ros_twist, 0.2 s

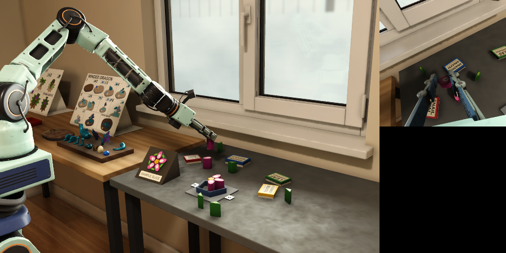R 679 -188 924, 73 -24 -64, -32 -95 -1, 32. Base. Camera -397 -1093 1343, 71 66 -27, 67 -74 -4

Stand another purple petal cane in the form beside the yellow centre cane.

twist: {linear: {x: -0.179, y: -0.129, z: 0.012}, angular: {x: 0.00, y: 0.00, z: 0.00}}
gripper: {position: 0.000}
cmd_vel: {linear: {x: 0.000, y: 0.000}, angular: {z: 0.00}}
